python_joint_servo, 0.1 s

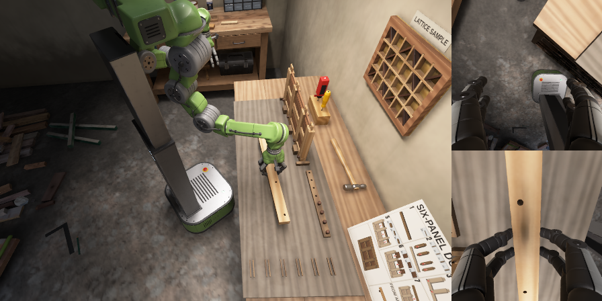R joints 61 -28 49 81 134 126 -75, 238 -483 88, -1 -2 -100, -86 51 -1, 37, tips 18 -27 146, 18 27 146, -18 27 146, -18 -27 146. L joints 19 -32 88 58 61 -149 132, 425 315 230, 0 0 -100, 0 -100 0, 126, tips 18 74 147, 18 -74 147, -18 -74 147, -18 74 147. Torso joints 817. Base. Camera -219 -873 989, 31 54 -78, 81 -58 -8
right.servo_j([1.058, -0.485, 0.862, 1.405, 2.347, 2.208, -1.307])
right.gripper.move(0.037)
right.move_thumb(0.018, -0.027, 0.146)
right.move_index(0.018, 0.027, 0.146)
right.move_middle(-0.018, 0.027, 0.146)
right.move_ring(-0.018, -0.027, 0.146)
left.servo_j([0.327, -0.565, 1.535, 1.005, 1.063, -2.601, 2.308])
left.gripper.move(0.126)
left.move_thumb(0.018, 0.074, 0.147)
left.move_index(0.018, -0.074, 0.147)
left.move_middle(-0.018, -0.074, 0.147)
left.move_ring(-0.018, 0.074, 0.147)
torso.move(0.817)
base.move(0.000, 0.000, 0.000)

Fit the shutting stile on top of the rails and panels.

right.servo_j([0.922, -0.517, 0.966, 1.420, 2.192, 2.298, -1.351])
right.gripper.move(0.023)
right.move_thumb(0.018, 0.002, 0.134)
right.move_index(0.018, -0.013, 0.127)
right.move_middle(-0.018, -0.012, 0.128)
right.move_ring(-0.018, 0.012, 0.127)
left.servo_j([0.329, -0.565, 1.534, 1.005, 1.064, -2.600, 2.305])
base.move(0.000, 0.000, -0.001)
